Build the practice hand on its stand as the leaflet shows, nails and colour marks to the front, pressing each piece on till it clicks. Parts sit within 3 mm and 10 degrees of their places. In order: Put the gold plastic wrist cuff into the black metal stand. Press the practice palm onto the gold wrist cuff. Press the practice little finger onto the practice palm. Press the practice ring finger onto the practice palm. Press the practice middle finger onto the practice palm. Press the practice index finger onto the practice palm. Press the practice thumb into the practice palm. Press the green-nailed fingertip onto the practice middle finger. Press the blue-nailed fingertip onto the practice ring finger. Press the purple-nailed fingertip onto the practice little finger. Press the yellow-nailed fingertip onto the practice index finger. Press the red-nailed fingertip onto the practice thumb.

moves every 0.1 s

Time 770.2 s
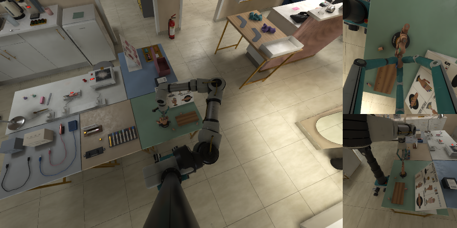C567 R482742355501600500491500600011t500489699i509506699m489506699e566644355

R498519498501501496500
R498520499501501496500
R499518499
R499514498
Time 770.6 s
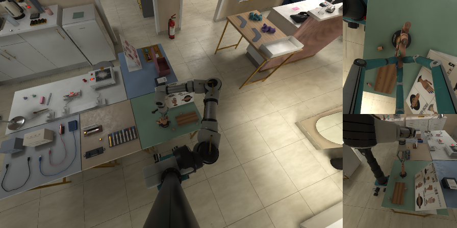C567 R482749355506600501492499600011t500489699i509506699m489506699e562647356

R499510498
R499506499
hold
hold
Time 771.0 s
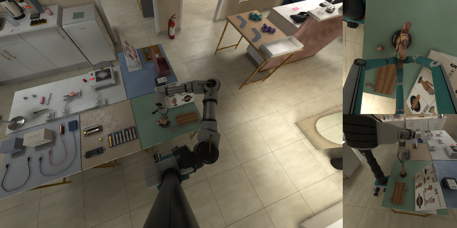C567 R482751355506600501492499600011t500489698i509506699m488507699e561648357

hold
R500505499
R500507499
R500509499500501500500
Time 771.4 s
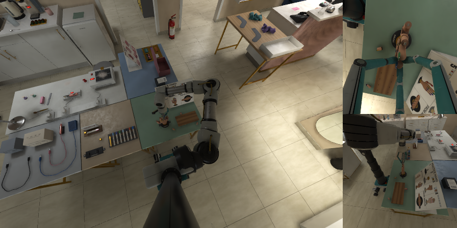C567 R482752355506600501492499600011t500489698i509505699m488507698e561649357

R500511499
Ri482491492m520487491
hold
hold
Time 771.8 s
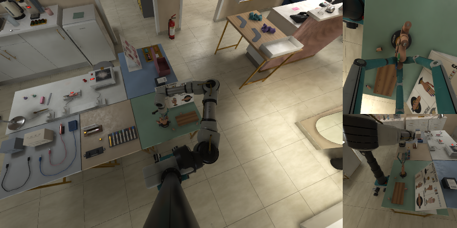C567 R482753355506600501493499600011t500489698i508506698m488507698e561649357

R500503498
R500500498
R500498498
R500496499
hold
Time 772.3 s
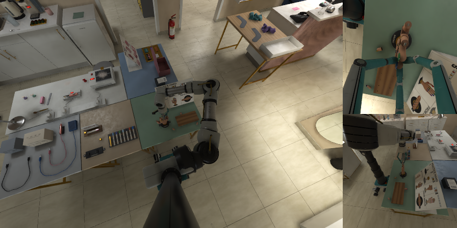C567 R482753355506600501493499600011t500489698i508506698m488507698e561649357

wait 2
Ri482490493m522487491
hold
R499499498t500507498i491495497m511494496
R499500498t500499500i500500499m500500499
R499501498m499500500
